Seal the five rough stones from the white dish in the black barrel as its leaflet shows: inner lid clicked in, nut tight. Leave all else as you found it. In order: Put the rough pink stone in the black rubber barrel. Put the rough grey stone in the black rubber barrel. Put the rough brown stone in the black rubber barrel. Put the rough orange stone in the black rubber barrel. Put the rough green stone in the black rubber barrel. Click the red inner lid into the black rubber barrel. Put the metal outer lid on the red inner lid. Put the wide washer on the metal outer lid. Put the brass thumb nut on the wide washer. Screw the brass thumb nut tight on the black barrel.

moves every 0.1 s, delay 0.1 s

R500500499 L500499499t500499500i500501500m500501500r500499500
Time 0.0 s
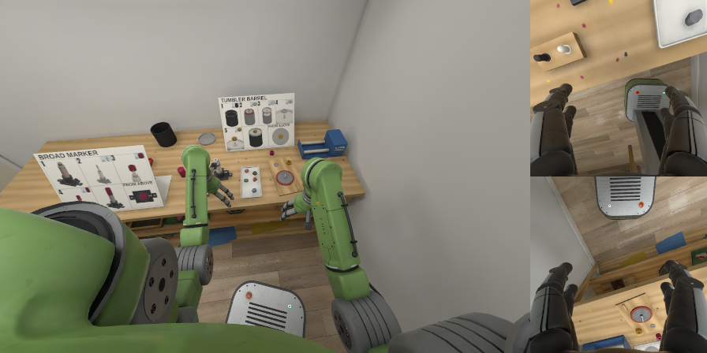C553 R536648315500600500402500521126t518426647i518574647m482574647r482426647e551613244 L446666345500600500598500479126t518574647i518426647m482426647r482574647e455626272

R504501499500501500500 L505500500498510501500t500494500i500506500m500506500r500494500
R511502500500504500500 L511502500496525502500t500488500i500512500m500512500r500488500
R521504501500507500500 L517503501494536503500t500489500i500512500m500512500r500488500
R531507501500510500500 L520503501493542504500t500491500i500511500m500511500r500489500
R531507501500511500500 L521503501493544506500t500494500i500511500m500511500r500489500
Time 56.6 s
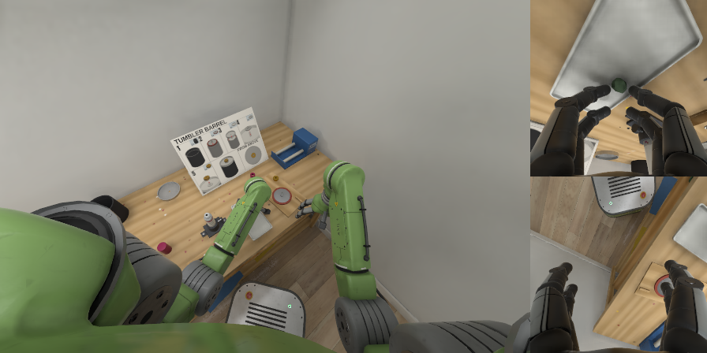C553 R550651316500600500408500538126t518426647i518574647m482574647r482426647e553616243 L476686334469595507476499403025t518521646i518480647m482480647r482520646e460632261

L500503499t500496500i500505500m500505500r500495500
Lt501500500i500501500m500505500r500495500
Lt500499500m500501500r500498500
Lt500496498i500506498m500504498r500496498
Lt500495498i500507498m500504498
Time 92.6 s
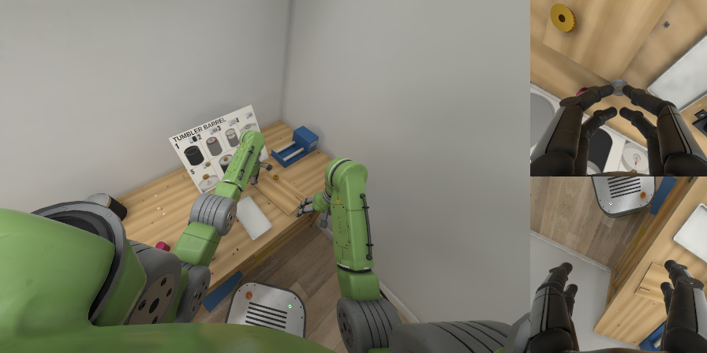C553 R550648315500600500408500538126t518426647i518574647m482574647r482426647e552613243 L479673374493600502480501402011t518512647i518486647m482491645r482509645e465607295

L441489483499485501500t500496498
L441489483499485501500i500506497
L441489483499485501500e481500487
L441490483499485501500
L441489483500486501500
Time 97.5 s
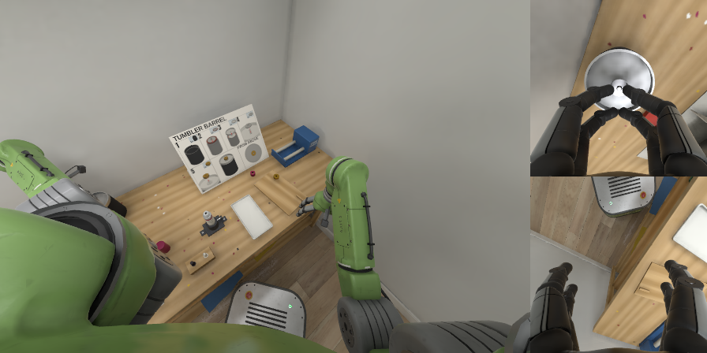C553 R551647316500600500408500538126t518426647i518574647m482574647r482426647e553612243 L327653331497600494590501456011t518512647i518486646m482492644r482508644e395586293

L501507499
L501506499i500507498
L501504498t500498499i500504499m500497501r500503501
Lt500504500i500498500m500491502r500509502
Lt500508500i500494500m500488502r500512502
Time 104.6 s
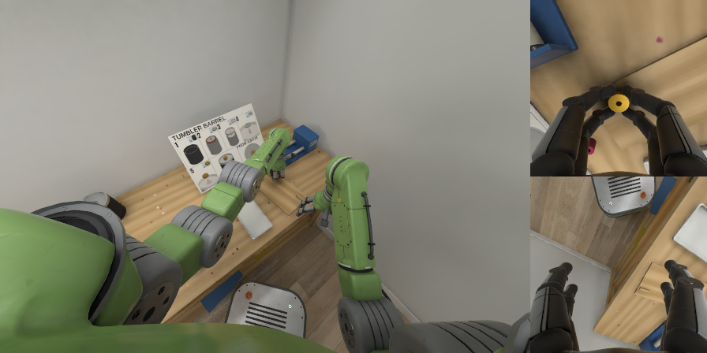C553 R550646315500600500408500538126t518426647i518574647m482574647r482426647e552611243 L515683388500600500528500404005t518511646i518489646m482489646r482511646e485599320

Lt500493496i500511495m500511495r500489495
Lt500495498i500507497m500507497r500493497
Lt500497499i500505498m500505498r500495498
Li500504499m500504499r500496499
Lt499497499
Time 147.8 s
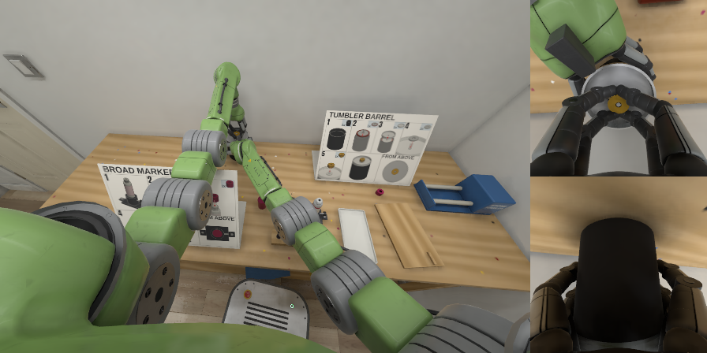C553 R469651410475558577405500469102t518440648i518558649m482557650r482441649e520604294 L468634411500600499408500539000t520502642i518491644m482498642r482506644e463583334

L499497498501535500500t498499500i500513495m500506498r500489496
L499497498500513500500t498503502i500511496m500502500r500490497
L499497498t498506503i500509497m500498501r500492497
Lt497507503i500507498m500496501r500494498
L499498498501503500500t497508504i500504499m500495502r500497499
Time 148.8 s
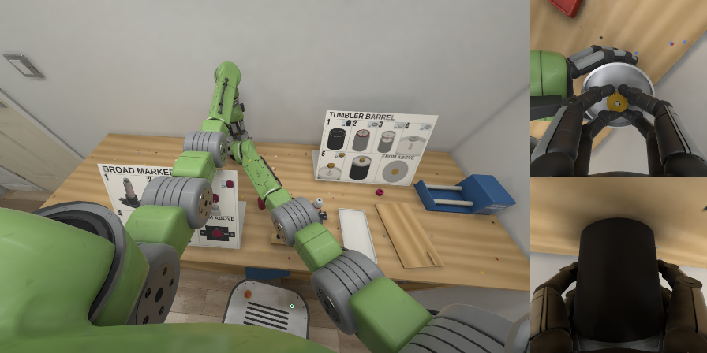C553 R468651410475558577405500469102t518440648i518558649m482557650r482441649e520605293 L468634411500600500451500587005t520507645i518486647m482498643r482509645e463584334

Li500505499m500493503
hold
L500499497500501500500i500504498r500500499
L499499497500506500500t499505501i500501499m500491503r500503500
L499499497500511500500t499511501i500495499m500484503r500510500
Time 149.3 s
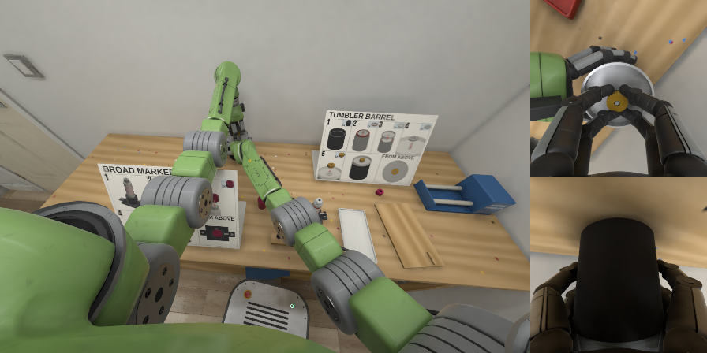C553 R468651410475558577405500469102t518440648i518558649m482557650r482441649e520605293 L468634411500600500455500589007t519508646i518485647m482496644r482510647e463583335

L500500496500512500500t499515500i500491499m500480502r500513500
L500501495500511500500t500511500i500492499m500480502r500512500
L500503496500507500500m500487500
L500504498m500495500
L501507498t500501500i500499500m500499500
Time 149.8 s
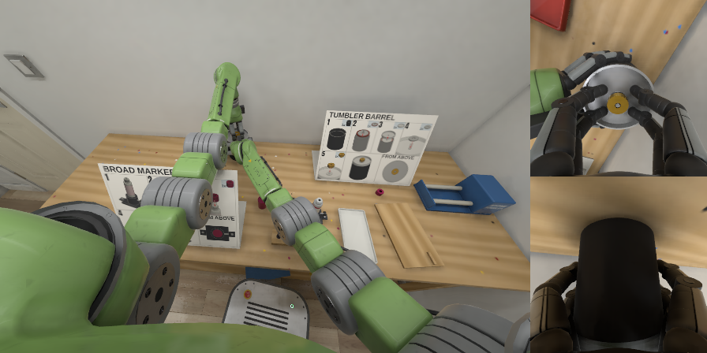C553 R469651410475558577405500469102t518440648i518558649m482557650r482441649e521605294 L468634411500600500469500595031t519523647i518476646m482475646r482523646e463585335

L501509497m500501500
L501510497t500502500
Li500500501m500502501
hold
Lr500502500
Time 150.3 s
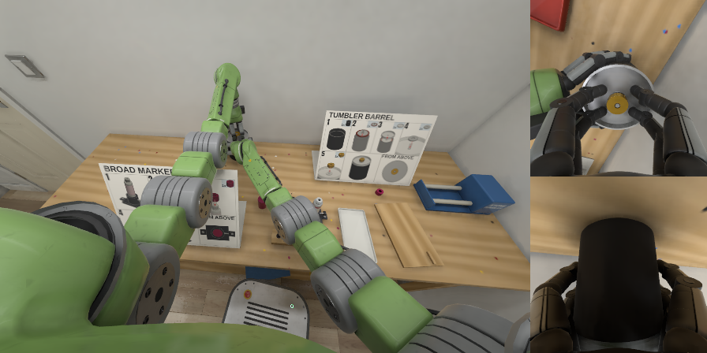C553 R469651411475558577405500469102t518440648i518558649m482557650r482441649e521604295 L468634412500600501469500595032t519524646i518476646m482475646r482523646e463584336

Lt499502500
Lm500502501r500502501
L501509498i500500502
L501504498t500498500i500503500m500504500r500497500
Rt500515502i500468500m500479502r500522502 L501496498t501494499i500508498m500508498r500492498
Rt500505501i500489501m500493501r500507501 L501482498
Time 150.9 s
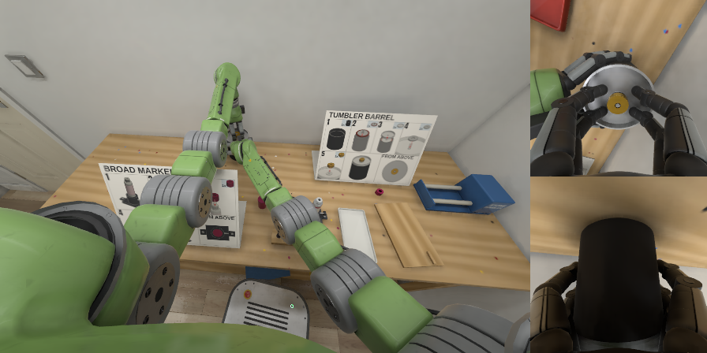C553 R469651411475558577405500469102t518440648i518558649m482557650r482441649e521604294 L468634411500600500469500595030t518524646i518478646m482477647r482524646e463584335

Rt500499500i500501500m500501500r500499500 L501465498t500501501i500497501m500497501r500502501
Rt500499500i500501500 L501458497
R502499498t500498500i500501501m500501501r500499501 L501460497
R504495494t500498500i500501501m500501501r500498501 L501470498m500498500
R506490487t500493500i500506501m500505501r500494501 L501481497i500499500r500501500
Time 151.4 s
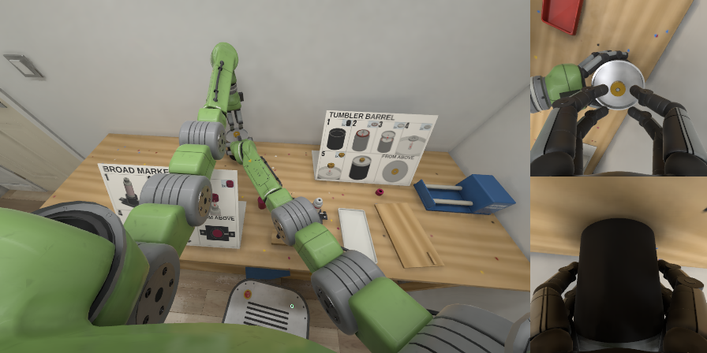C553 R469651410475558577405500469108t518438648i518561649m482561649r482438649e521606293 L468617411500600500469500595031t518523647i518477647m482476647r482523647e463573336

R508480477t500489499i500510499m500509499r500491499 L501490496
R512474468i500509498m500511497r500492498
R519474464t500495499i500506498m500507498r500495498
R526477465t500499499m500504498r500497498 L501499497
R532481469i500502499r500498499
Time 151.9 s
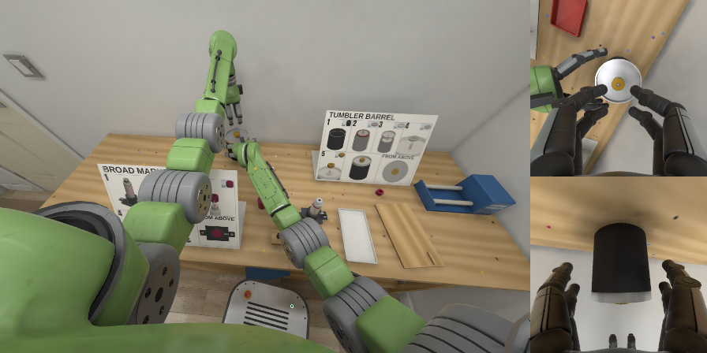C553 R476640396475558577405500468126t518426647i518572648m482573648r482428648e529616278 L468613411500600500469500595031t518523647i518476647m482476646r482524647e463571336

R534486474r500498499
R527491481
R518494488
R508496494i500501500
hold
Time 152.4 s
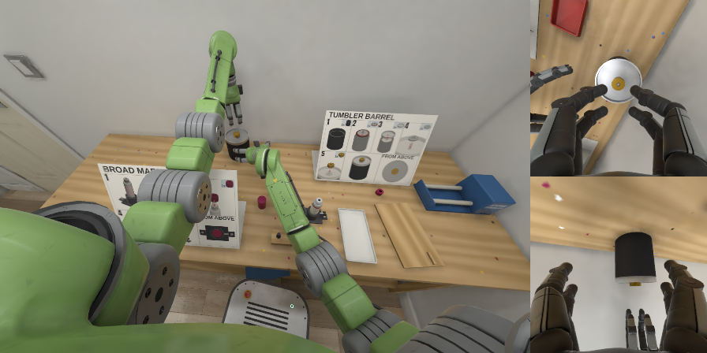C553 R489635385474558577405500468126t518426647i518573647m482574647r482426647e536620269 L468614411500600500469500595031t518523647i518476647m482476646r482524647e463571336

hold
R501499499
hold
hold
hold
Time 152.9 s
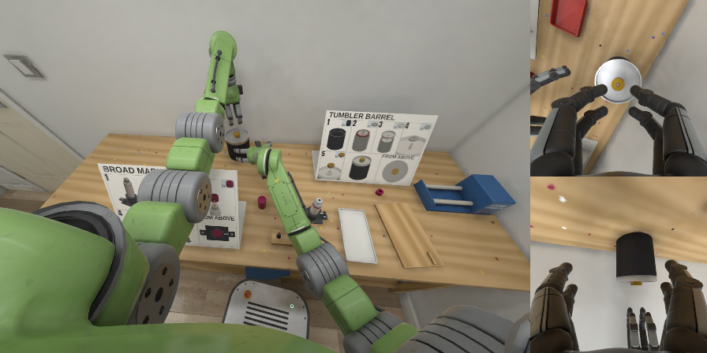C553 R489635385475558577405500469126t518426647i518574647m482574647r482426647e536620269 L468614411500600500469500595031t518523647i518476647m482476646r482524647e463571336

hold
hold
hold
hold
hold
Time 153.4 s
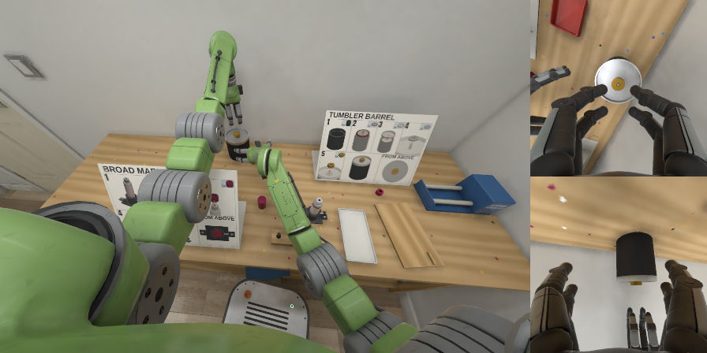C553 R489635385475558577405500469126t518426647i518574647m482574647r482426647e536620269 L468614411500600500469500595031t518523647i518476647m482476646r482524647e463571336

done
